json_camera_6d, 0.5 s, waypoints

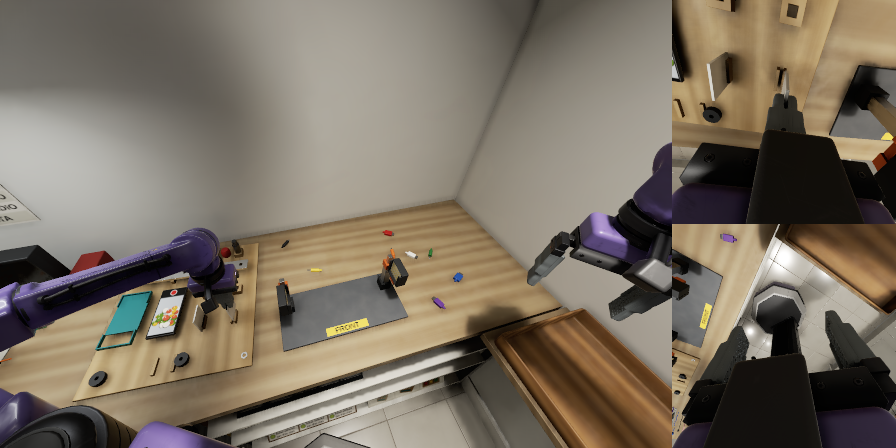R 363 101 367, 0 72 69, 84 38 -40, 94. L -284 202 632, 0 72 69, 98 -13 14, 3. Base. Camera 683, 0 -73 -69
{"right": {"position": [0.363, 0.101, 0.367], "rotation": [0.550, -0.577, 0.604, 0.835, 0.377, -0.400], "gripper": 0.094}, "left": {"position": [-0.284, 0.202, 0.632], "rotation": [-0.188, -0.678, 0.710, 0.982, -0.131, 0.135], "gripper": 0.003}, "base": [0.000, 0.000, 0.000]}

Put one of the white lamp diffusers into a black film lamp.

{"right": {"position": [0.364, 0.102, 0.368], "rotation": [0.550, -0.577, 0.604, 0.835, 0.378, -0.399], "gripper": 0.094}, "left": {"position": [-0.135, 0.086, 0.545], "rotation": [-0.210, -0.711, 0.671, 0.978, -0.146, 0.152], "gripper": 0.000}, "base": [0.000, 0.000, 0.000]}
